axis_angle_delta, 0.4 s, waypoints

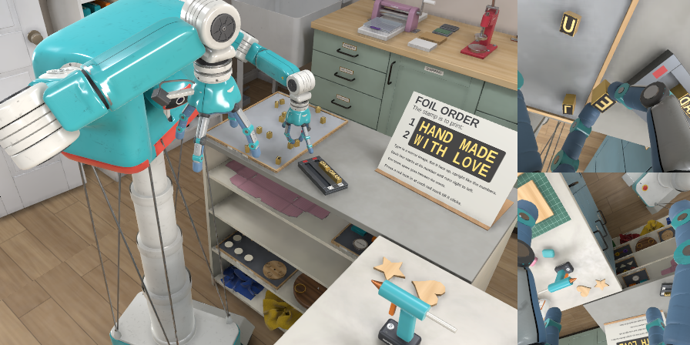R 381 -300 524, 0 0 -100, 0 100 0, 126, tips 0 -73 123, 72 0 123, 0 72 123, -72 0 123. L 324 406 83, 0 -1 -100, 67 74 -1, 15, tips 0 14 123, 89 0 114, 0 -14 123, -93 0 112. Base. Camera 699 -923 990, -29 74 -61, 93 36 1

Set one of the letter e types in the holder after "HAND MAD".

right position: 0.0 0.0 0.0; ring: 0.0 0.0 0.0
left position: 7.5 -1.3 -0.7; rotation: 0.28 -0.96 0.03 0.3; gripper: 0.0; thumb: 0.0 -0.3 -0.2; index: 0.0 0.0 0.0; middle: 0.0 0.4 -0.2; ring: 0.0 0.0 0.0
base: 0.0 0.0 0.0
